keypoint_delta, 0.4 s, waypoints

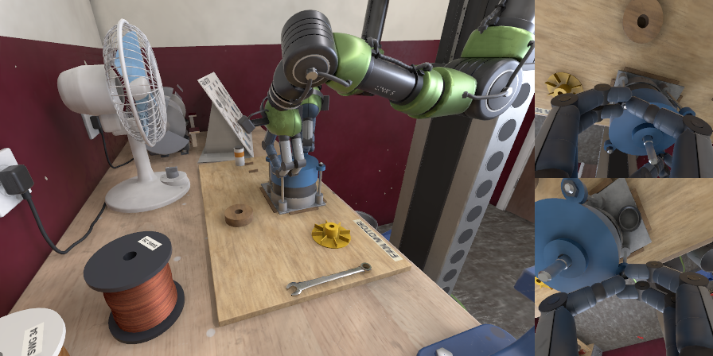R 87 215 573, 0 100 -3, 11 3 99, 0, tips 0 -7 126, 12 10 130, -12 -3 126. L 19 216 461, -2 100 4, -46 -4 89, 0, tips 0 11 128, 12 -1 129, -12 -7 130. Base. Camera 322, -2 44 90, 100 3 0

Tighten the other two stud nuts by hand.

R500499505511501498494501496t500497500i500503500m500503500 L504499500485500496506501501t500504500i500496500m500497500 B500500500
